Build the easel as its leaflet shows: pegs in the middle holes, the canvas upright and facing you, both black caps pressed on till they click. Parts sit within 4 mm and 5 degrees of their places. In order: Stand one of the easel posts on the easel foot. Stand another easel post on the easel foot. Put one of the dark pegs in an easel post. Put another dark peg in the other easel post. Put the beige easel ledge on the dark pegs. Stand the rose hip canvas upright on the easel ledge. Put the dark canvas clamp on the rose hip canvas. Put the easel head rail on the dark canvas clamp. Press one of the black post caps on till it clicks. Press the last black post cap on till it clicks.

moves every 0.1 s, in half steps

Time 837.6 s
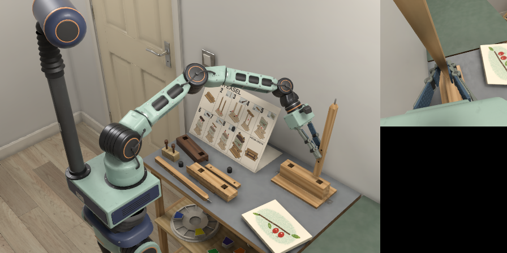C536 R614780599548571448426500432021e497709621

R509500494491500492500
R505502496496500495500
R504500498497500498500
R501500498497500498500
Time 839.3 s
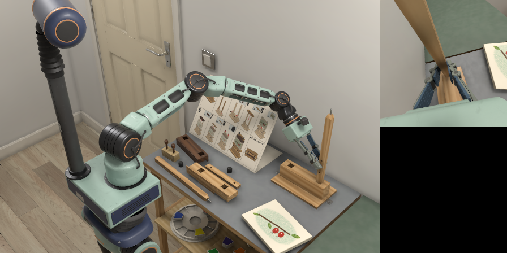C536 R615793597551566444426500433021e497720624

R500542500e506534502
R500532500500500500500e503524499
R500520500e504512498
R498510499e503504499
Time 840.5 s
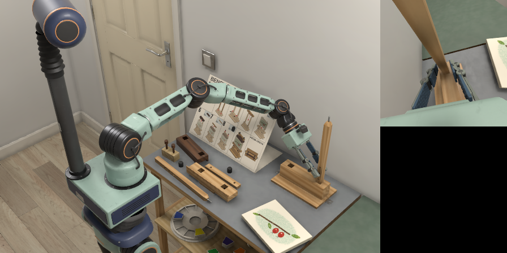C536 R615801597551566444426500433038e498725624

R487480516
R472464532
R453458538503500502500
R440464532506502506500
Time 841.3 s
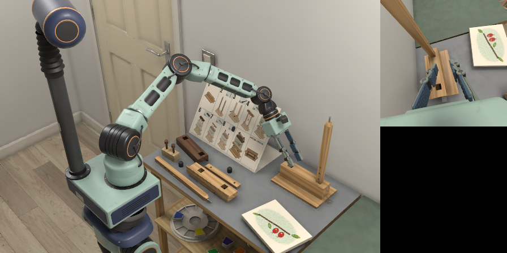C536 R590794605542578454426501433038e482701631

R397516496522502522500
R397516496522502522500
R398516498522502522500
R398516498522504522500e485432457
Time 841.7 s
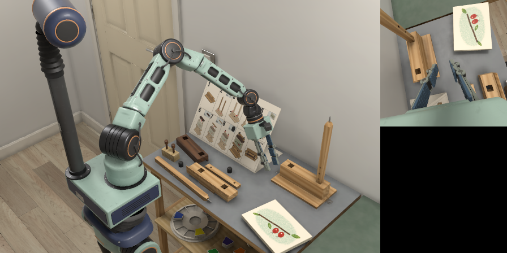C536 R567798605530590468426501433038e476683624

R398516498522504522500e490436453
R397516496523502523500e496438445
R398516498523502523500
R401516497522502522500
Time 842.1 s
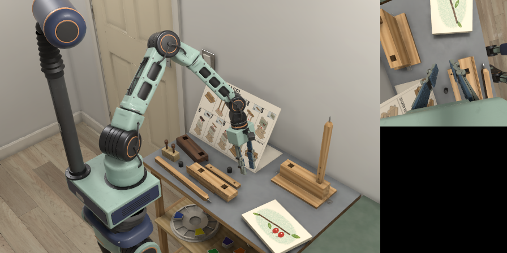C536 R544801604515598484424501434038e474669613

R397516499523502523500
R398514498524502521500
R397514496523502523500
R400514499522502522500
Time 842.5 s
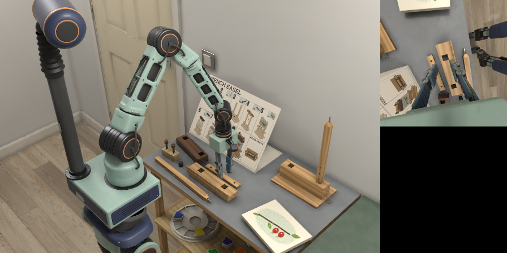C536 R521805604500600501424501435038e476660598

R403516498523502520500e521484442
R407516499521502519500
R421518500518500517500
R441520502514500514500
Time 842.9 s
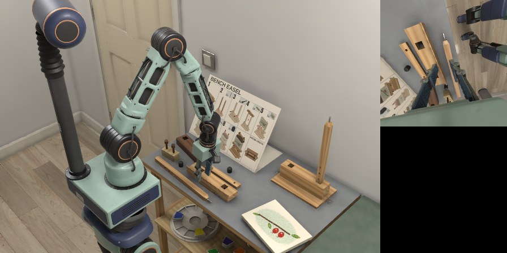C536 R501808604488598516423501436038e480657586

R466522501
R484522502504500505500
R493516503
R499510502
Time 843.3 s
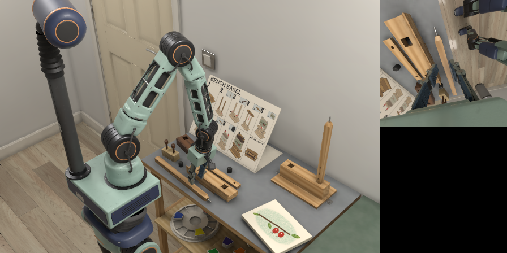C536 R496812604483597520423500436038e486660584

hold
hold
hold
R500500500500500500492
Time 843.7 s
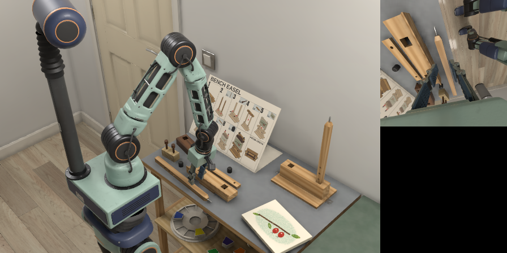C536 R496813605483597520423500436038e487661583

hold
hold
hold
R496508502
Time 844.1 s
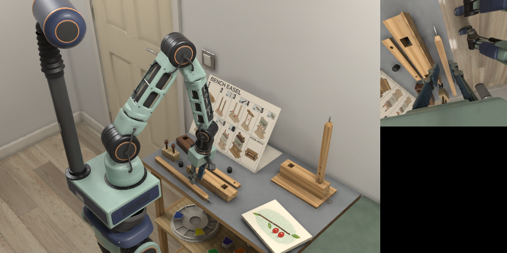C536 R496813605483597520423500436030e487661583

R492520504e524514489
R488528507e536522478
R491532506e540526476
R493532507e542530477
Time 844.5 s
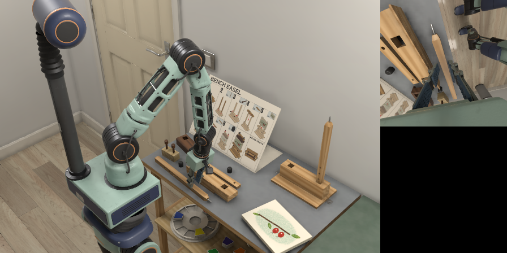C536 R493820606483597520423500436030e494665580

R494532508e542530477
R494530506e539532478
R494530506e535532483
R497524505e528526487
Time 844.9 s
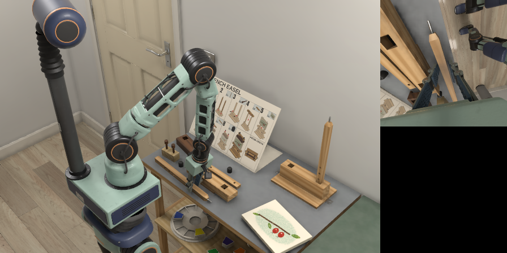C536 R492826607483597520423500436030e502672576

R498514503
R499508502
hold
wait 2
R499504502500500500490
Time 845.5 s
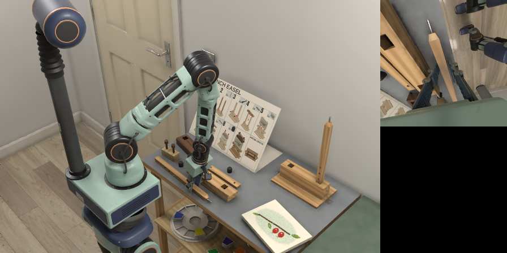C536 R492828608484597520423500436030e504674576

R499504502500500500490
R499504502500500500490
R500504500500500500477
hold
